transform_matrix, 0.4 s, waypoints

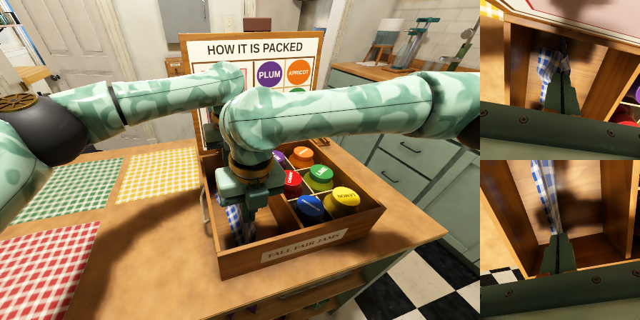R 424 -17 118, 1 0 -100, 27 -96 0, 2. L 588 31 117, 1 1 -100, 28 -96 -1, 2. Base. Head 0 38. Camera 201 0 436, 79 0 -62, 0 -100 0
right matrix: 0.962 0.273 0.007 0.424 0.273 -0.962 0.002 -0.017 0.007 0.000 -1.000 0.118; gripper: 0.002
left matrix: 0.961 0.275 0.007 0.588 0.275 -0.961 0.010 0.031 0.010 -0.008 -1.000 0.117; gripper: 0.002
base: 0.000 0.000 0.000
head: 0.001 0.665

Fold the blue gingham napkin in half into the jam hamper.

right matrix: 0.962 0.272 0.012 0.429 0.272 -0.962 0.004 -0.034 0.013 -0.001 -1.000 0.101; gripper: 0.000
left matrix: 0.960 0.282 0.001 0.593 0.282 -0.960 0.003 0.014 0.002 -0.002 -1.000 0.099; gripper: 0.000
base: 0.000 0.001 -0.001
head: 0.004 0.664
